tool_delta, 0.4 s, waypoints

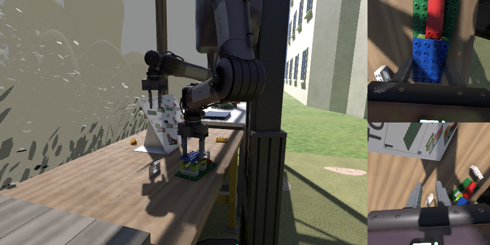R -131 125 1032, 0 100 0, 99 0 15, 26. L 32 290 839, 0 100 1, 84 0 -54, 63. Base. Camera 1106, 0 19 98, 100 1 0

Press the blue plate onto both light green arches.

R500500500 L499503503500500500490
